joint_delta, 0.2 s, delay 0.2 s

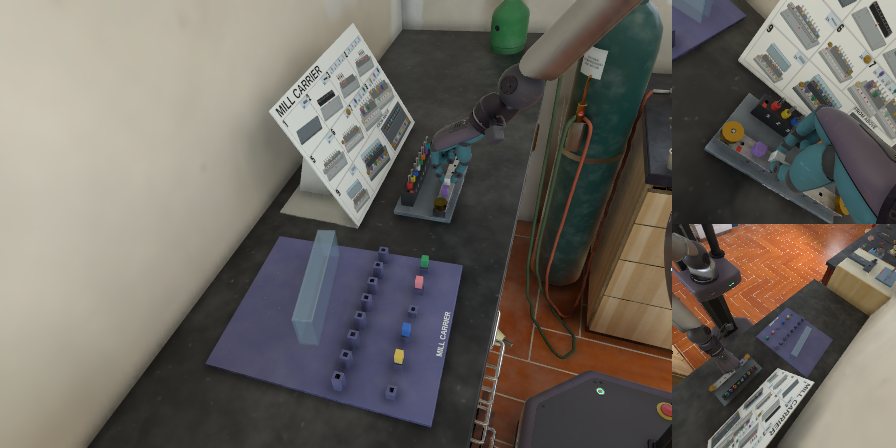R joints 59 47 35 111 -1 -3 -43, 514 -181 58, 1 -1 -100, 100 6 1, 0, tips 17 35 124, 17 57 126, 6 45 63, -10 43 56, -22 42 51. Torso joints 748. Base. Camera 339 593 673, 38 -63 -68, -90 -41 -13

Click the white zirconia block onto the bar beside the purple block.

R499506498499498495499500t503516494i502485494m500500500r500500500l501500500 B500500500
